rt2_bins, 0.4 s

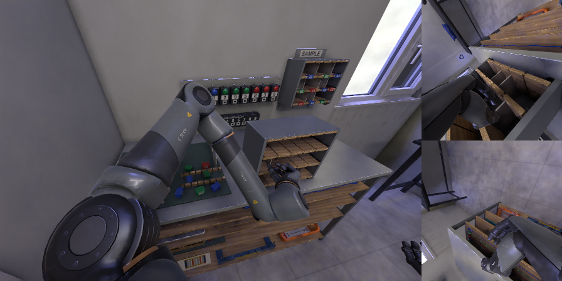R 676 -268 76, 86 49 11, 24 -20 -95, 40, tips 17 19 123, 26 75 125, 6 75 125, -15 75 121. L 587 164 151, 55 82 -15, -78 57 26, 14, tips 16 -32 124, 25 -62 125, 6 -62 125, -13 -40 67. Base. Head 44 33. Camera 115 62 549, 61 58 -54, 69 -72 0

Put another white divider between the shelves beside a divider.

0 128 128 128 128 128 128 151 128 128 128 128 128 128 128 128 128 128 128 128 73 129 90 107 147 71 202 129 130 129 128 126 128 128 126 128 128 128 128 128 128 128 128 128
